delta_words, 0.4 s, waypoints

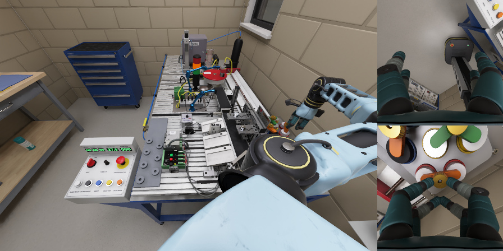R 531 462 444, 0 100 0, 60 0 80, 17, tips 19 -17 130, 19 17 131, -19 5 126, -19 -5 126. L -445 267 -68, 0 100 0, 70 0 72, 112, tips 19 66 131, 19 -66 131, -19 -66 131, -19 66 131. Base. Head -46 46. Camera 571, 0 72 70, 100 0 0

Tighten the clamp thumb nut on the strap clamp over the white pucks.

R left 8 up 2 near 6 cw 30 close 15t500528485i500458471m500473480r500527480 L right 0 B500500500 E499498
